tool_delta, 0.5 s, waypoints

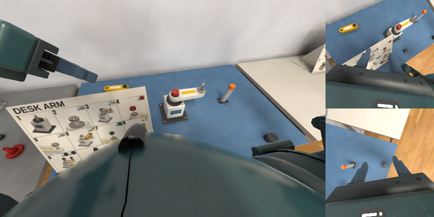R 561 192 218, 31 91 28, 66 0 -75, 70. L -179 147 204, 29 82 49, 86 0 -51, 50. Base. Head -12 54. Camera 528, 0 81 58, 100 0 0

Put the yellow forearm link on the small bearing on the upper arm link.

R500500500500500500500 L500500500 B460494551
